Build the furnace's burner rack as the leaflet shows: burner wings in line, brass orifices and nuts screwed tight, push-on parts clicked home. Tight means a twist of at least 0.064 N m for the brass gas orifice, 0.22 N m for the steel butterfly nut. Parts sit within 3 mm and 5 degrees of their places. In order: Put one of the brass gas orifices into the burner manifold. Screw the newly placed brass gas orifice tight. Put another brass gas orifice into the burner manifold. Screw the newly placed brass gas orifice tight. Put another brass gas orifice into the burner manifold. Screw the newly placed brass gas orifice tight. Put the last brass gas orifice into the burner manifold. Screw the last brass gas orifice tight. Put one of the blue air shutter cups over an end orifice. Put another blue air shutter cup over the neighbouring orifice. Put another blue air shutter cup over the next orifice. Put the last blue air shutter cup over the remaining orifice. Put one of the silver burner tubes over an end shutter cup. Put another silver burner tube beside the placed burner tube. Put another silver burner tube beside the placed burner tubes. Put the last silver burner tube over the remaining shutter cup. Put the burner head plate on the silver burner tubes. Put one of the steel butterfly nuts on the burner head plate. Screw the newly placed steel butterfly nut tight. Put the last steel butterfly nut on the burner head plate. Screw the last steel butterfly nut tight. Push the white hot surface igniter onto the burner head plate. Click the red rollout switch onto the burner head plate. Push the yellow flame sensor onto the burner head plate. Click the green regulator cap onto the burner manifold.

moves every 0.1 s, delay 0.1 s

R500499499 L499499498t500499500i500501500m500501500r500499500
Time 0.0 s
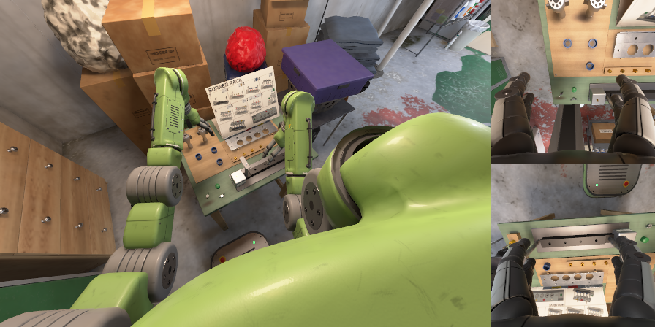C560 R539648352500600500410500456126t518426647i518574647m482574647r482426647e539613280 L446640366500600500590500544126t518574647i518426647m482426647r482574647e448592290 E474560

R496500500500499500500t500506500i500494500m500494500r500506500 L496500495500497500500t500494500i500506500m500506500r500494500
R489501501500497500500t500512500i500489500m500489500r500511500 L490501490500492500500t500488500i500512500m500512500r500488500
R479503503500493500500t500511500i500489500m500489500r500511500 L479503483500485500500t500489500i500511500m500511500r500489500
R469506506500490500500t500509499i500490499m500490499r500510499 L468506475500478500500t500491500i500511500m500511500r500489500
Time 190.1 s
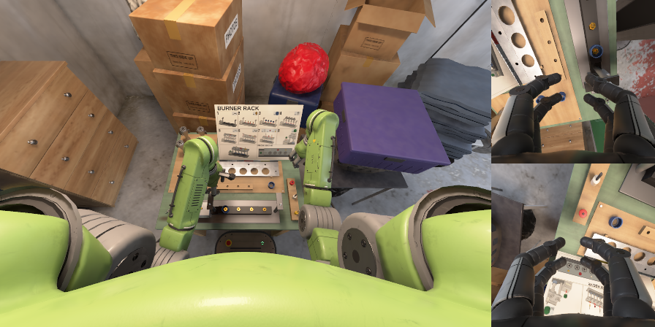C562 R562665344500600500406500466022t519481646i518519647m482519647r482481646e552624271 L466662319500600499473499404036t518525647i518474647m482474647r482526647e450623248 E500562

L463519530
L460519524
L460524519
L463531515
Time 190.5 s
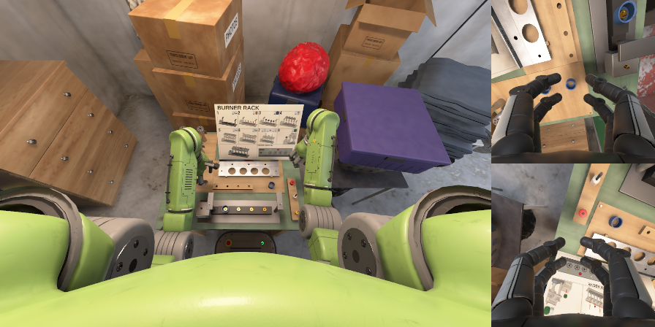C562 R562664344500600500406500466022t519481646i518519647m482519647r482481646e552624271 L450671331501600499473499404036t518525647i518474647m482474647r482526647e450626256 E500562

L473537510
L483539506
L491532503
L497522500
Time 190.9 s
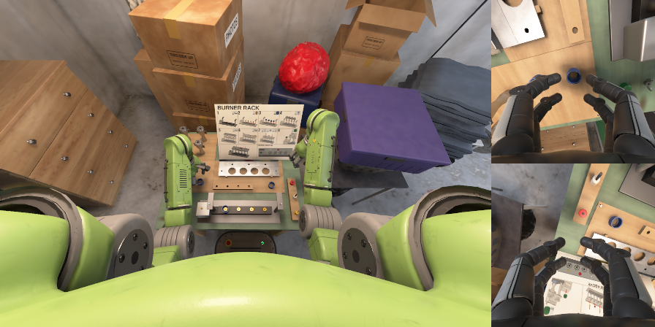C562 R562664344500600500406500466022t519481646i518519647m482519647r482481646e552624271 L441686334501600499473499404036t518525647i518474647m482474647r482526647e450632258 E500562

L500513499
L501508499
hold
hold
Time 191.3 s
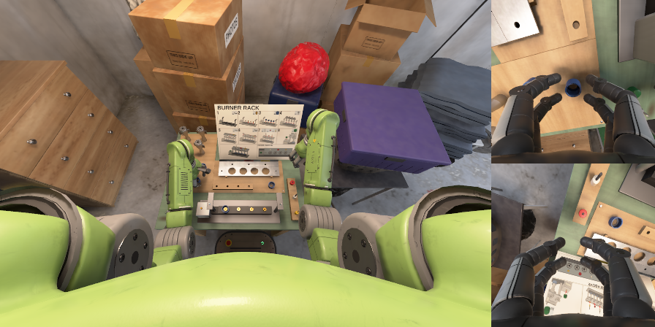C562 R562664344500600500406500466022t519481646i518519647m482519647r482481646e552624271 L441690334500600500473500404036t518525647i518474647m482474647r482526647e450634258 E500562

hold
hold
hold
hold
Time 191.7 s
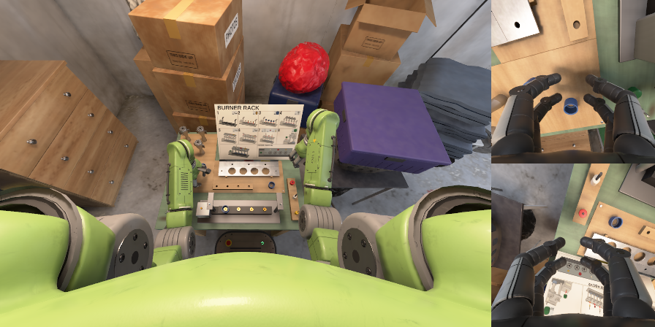C562 R562664344500600500406500466022t519481646i518519647m482519647r482481646e552624271 L441690334500600500473500404036t518525647i518474647m482474647r482526647e450634258 E500562

hold
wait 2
L491500502
L481500505
L470499509
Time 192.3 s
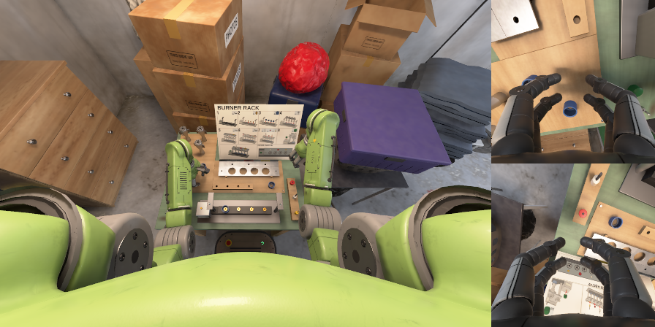C562 R562664344500600500406500466022t519481646i518519647m482519647r482481646e552624271 L437690336500600500473500404036t518525647i518474647m482474647r482526647e449633260 E500562

L463499512
L467499511
L477499507
L486499503
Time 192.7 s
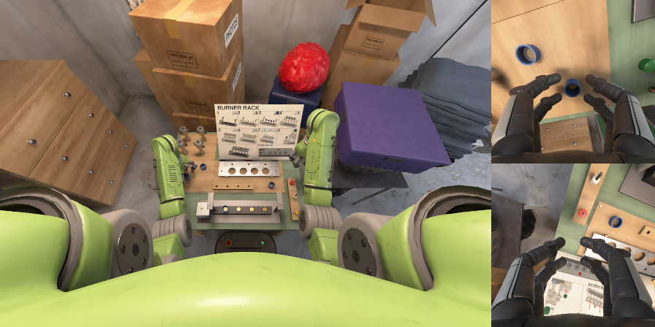C562 R562664344500600500406500466022t519481646i518519647m482519647r482481646e552624271 L424690340501600500473500404036t518525647i518474647m482474647r482526647e446633266 E500562

L493499501
L497499500
hold
hold
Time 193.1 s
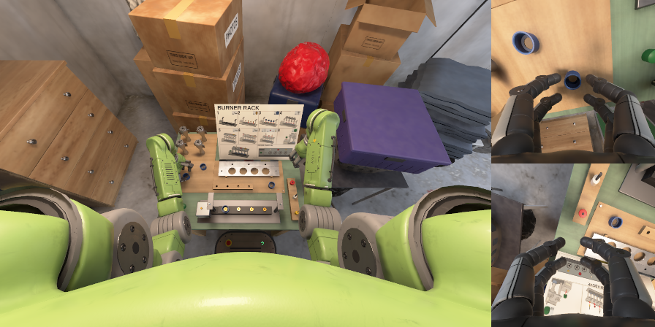C562 R562664344500600500406500466022t519481646i518519647m482519647r482481646e552624271 L422690341500600500473500404036t518525647i518474647m482474647r482526647e445632267 E500562

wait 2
L501506500
L501513500
L500515499
L500513499
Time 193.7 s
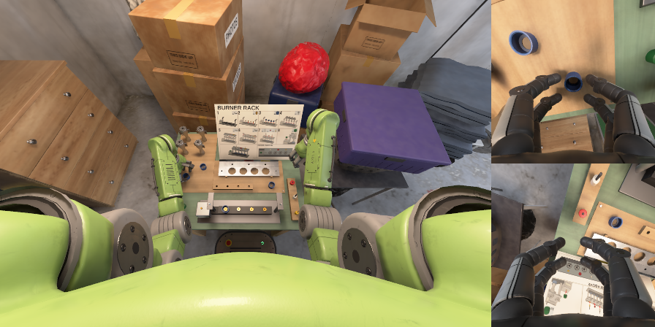C562 R562664344500600500406500466022t519481646i518519647m482519647r482481646e552624271 L422694341500600500473500404036t518525647i518474647m482474647r482526647e445634268 E500562

L500509499
L501506499
L500502499
hold
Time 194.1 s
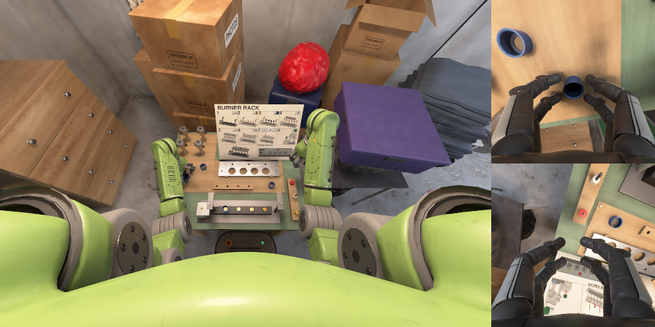C562 R562664344500600500406500466022t519481646i518519647m482519647r482481646e552624271 L422698341500600500473500404036t518525647i518474647m482474647r482526647e445634267 E500562

L500500499500500501500
hold
hold
L500499499t500497500i500503500m500504500r500496500
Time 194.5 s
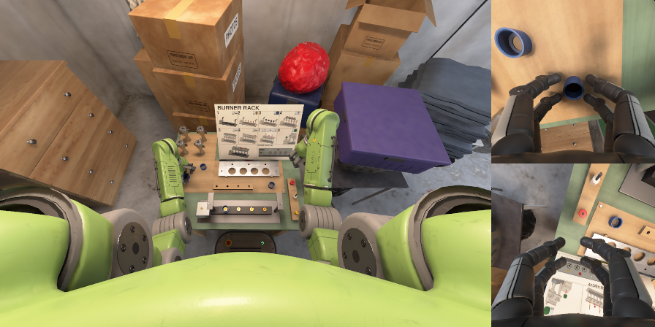C562 R562664344500600500406500466022t519481646i518519647m482519647r482481646e552624271 L422698341499600500473500404036t518525647i518474647m482474647r482526647e445634267 E500562

Lt500491500i500508500m500509500r500491500
Lt500488500i500512500m500513500r500487500
L500499499t500489500i500512500m500512500r500488500
Lt500495500i500505500m500507500r500494500
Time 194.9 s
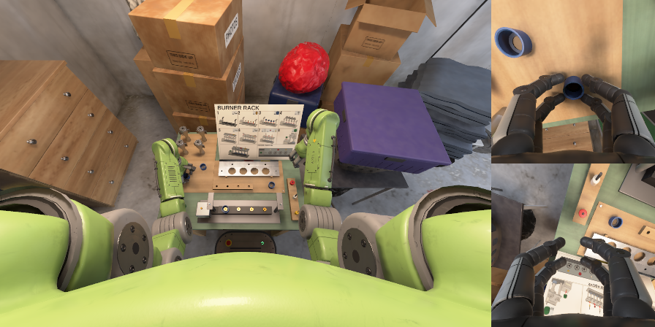C562 R562664344500600500406500466022t519481646i518519647m482519647r482481646e552624271 L422698341499600500473500404017t518515647i518482647m482484647r482516647e445634267 E500562

Lt500499500i500502500m500503499r500498499
Lt500495498i500506498m500508497r500493497
Lt500491496i500512495m500513494r500488495
Lt500490495i500513494m500515493r500486494
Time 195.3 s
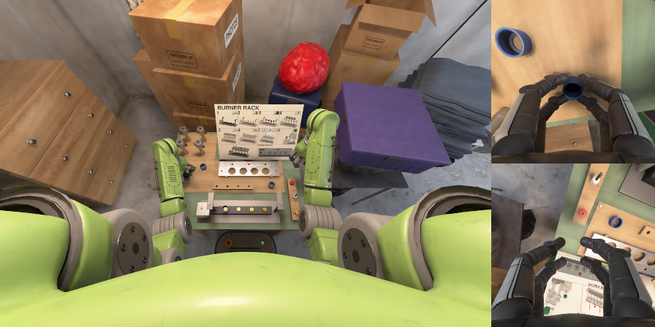C562 R562664344500600500406500466022t519481646i518519647m482519647r482481646e552624271 L422698341499600500473500404011t518513647i518486647m482487647r482512646e445634267 E500562

Lt500491496m500512495r500489496
Li500512495r500490496
Lt499491496i500514494m500512495r500488495
Lt499491496m500513494r500487494
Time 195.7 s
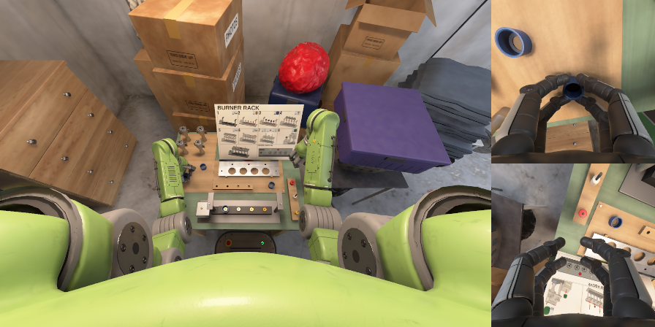C562 R562664344500600500406500466022t519481646i518519647m482519647r482481646e552624271 L422698341499600500473500404008t519511646i518488646m482490646r482510646e445634267 E500562

hold
hold
hold
L501498499
L502491499
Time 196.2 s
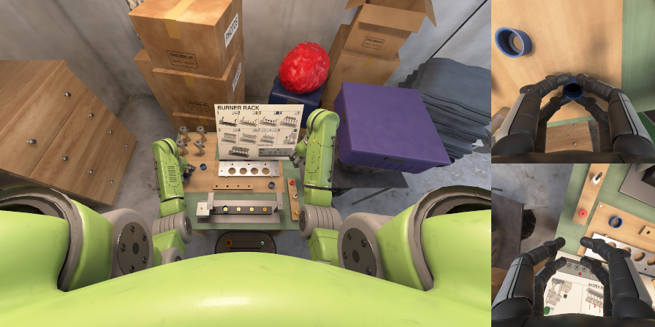C562 R562664344500600500406500466022t519481646i518519647m482519647r482481646e552624271 L422698341499600500473500404007t519511646i518488646m482490646r482510646e445634267 E500562

L505482498
L518475498
L532472497
L542474496
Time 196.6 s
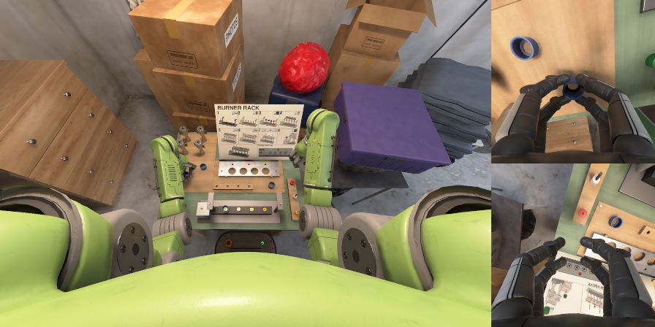C562 R562664344500600500406500466022t519481646i518519647m482519647r482481646e552624271 L428689340499600500473500404007t519511646i518488646m482490646r482510646e448633265 E500562

L547480496
L550484495t499490496i501514494m501512495r501487495
L551486493
L550485489
